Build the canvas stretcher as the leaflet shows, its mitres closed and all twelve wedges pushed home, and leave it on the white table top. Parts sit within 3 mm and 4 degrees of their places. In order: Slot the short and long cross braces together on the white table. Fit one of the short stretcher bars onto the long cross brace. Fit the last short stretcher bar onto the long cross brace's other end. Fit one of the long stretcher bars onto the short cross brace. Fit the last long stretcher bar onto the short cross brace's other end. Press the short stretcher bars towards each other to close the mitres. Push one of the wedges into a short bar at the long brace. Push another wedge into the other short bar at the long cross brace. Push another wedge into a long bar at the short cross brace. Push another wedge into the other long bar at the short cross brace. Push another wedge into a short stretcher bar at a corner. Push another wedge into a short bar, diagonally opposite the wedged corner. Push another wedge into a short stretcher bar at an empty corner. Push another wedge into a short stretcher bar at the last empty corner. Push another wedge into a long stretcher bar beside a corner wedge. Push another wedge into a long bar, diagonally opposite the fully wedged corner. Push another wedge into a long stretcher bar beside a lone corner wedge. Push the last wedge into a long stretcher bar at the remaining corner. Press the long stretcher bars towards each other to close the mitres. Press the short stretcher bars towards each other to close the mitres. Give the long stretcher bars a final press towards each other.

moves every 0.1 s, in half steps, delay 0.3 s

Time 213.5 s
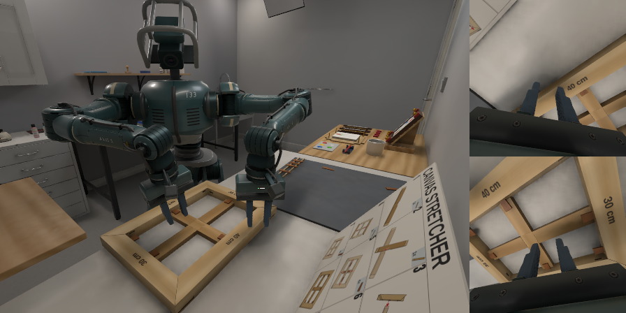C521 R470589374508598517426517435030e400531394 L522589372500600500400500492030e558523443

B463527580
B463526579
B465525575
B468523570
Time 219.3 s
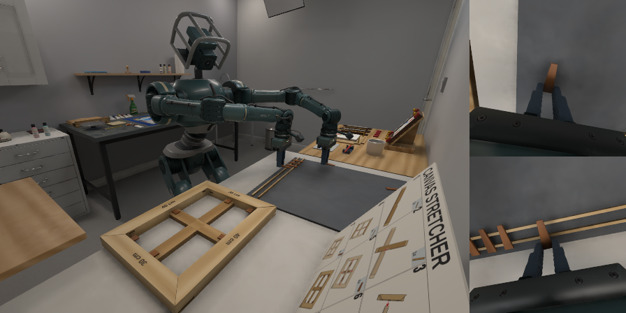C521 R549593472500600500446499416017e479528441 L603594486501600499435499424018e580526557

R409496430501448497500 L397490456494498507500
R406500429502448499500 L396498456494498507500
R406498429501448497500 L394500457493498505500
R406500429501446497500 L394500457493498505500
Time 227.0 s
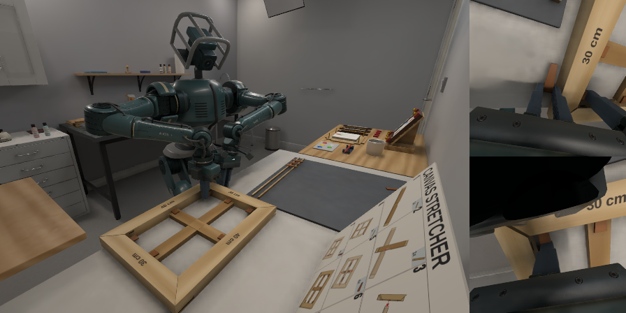C521 R473604421499600501580501440000e401533414 L488603438482595476442470424018e548532505

R497494497500500500500 L499500496
R496482495 L502500499500500500500
R495468493 L503498503
R494454485 L505488507
R495446476500502500500 L507474508500502500500
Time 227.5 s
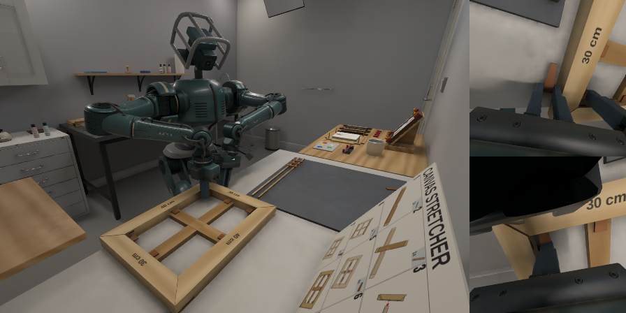C521 R473603420498600500580501440000e400532414 L488603438482595476442470424018e548533505

R501448463502506499500 L512456508499504498500
R511458455504512499500 L517446506500510496500e513462512
R537474469508526499500 L534446511499522492500
R566488494513540499500 L553454514499536487500
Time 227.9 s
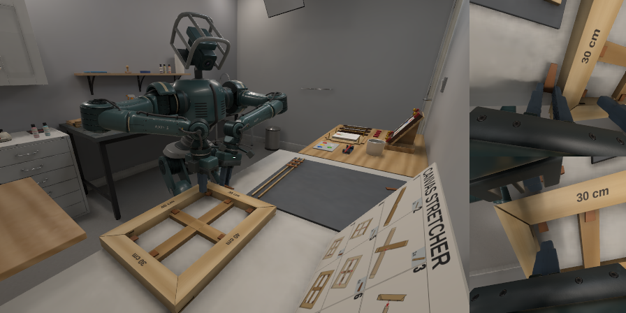C521 R472594416499600500579501439000e398529415 L490599439482595476441470425018e551530506

R588498518515552501500e580498486 L572468520499548485500
R599502529517558500500e586496491 L581480522498556484500
R603504534518560502500 L587492525499560481500
R603504534519560504500 L588500524499560481500
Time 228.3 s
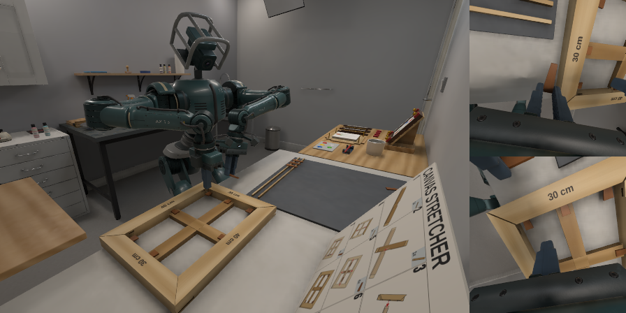C521 R482589412500600507564506424000e409528413 L498589442484596479426474438018e556523511

R598504533519556504500 L583506522500558483500
R591502531519552504500 L577510522501556485500e525498531
R569504525514540503500 L560508516501544487500
R546502514510528503500 L540504510501528491500
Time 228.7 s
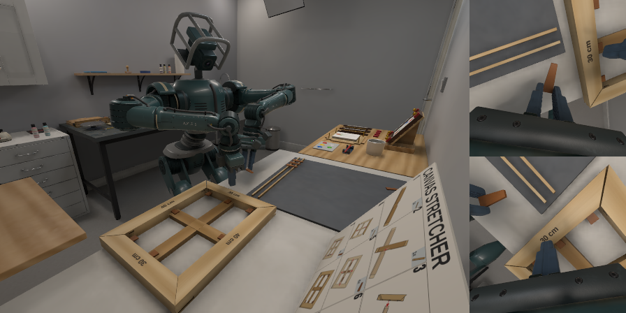C521 R505590419504598520522519404000e428529413 L518587447489598483403486479018e563523520

R524500506504514500500 L519504505500514496500
L507502502
R500500500500500500500
hold
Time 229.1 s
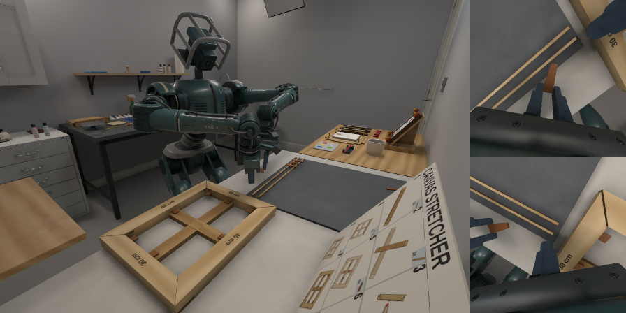C521 R516590423507596526501526403000e438531415 L527589450492599486400492501018e566523523

hold
B502498498
B504494496
B507489493
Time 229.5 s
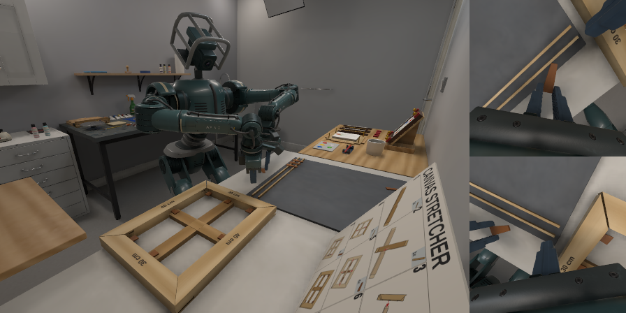C521 R516590423507596526500526404000e438531415 L527589450492599486400492502018e566523523

B510484491
B513480488
B515477485
B518473483
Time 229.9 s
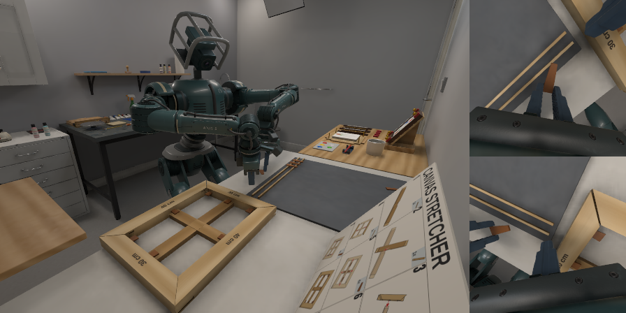C521 R513590418507596526499526403000e434531410 L524589444492599486400492504018e565523517

B520470481
B522467479
B523465478
B524462477
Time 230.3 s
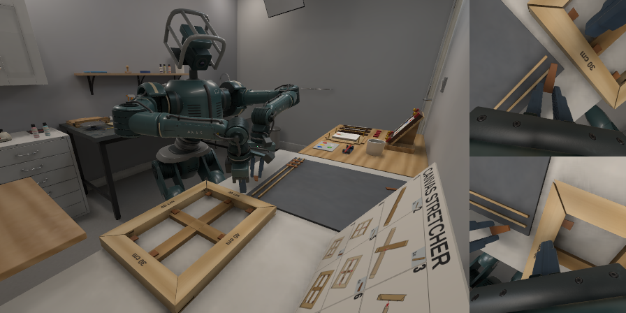C521 R504590402508596526494526404000e425531399 L517589428491599486401492508018e560523499

B525461476
B525460474
B525460474
B526459475
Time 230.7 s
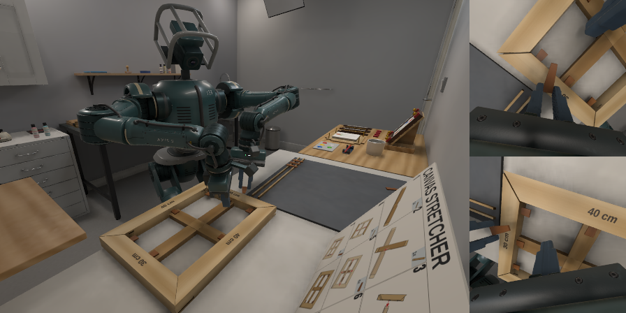C521 R490590381510596525488526404000e411531383 L504589406491599487401492515018e553523474

B526460475
B525462476
B523464477
B522465479
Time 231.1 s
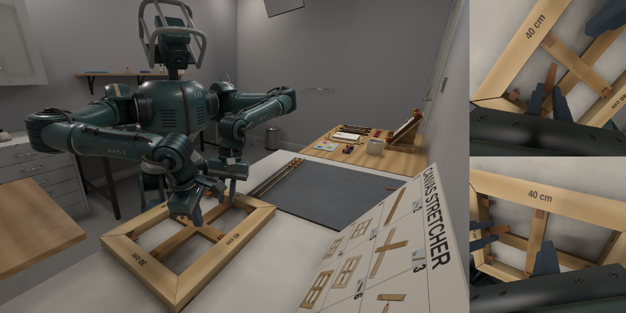C521 R473590360512596524481526405000e394531367 L489589384490599488403492522018e542523448

B520468480
B519471482
B517475484
B514479486
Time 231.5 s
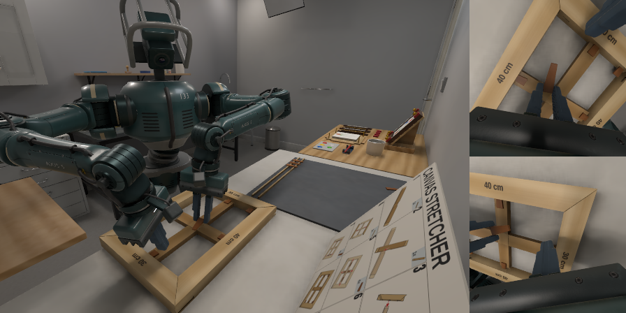C521 R457590342514596524475526407000e379531355 L474589365489599489404493528018e532523425

B511483488
B509486491
B506491495
B503496498
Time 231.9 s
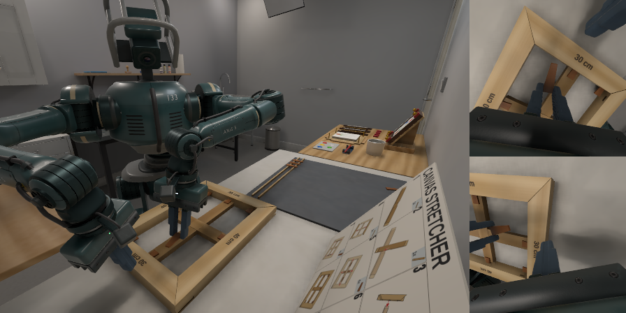C521 R446590331515596523471526408000e369531347 L465589353488599489406493532018e524523411

hold
hold
hold
hold
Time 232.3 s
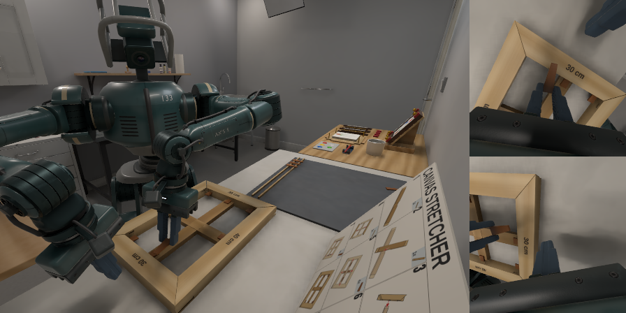C521 R443590329515596523470526408000e366531345 L462589350488599489406492533018e522523408

R514502497504510500500 L513504499499510498500
R531508492509520501500 L528508500498520494500
R551518489513532501500 L547518499499532492500
R561528487516538502500 L554528501500540489500
R551538489514532503500 L545540500499534492500
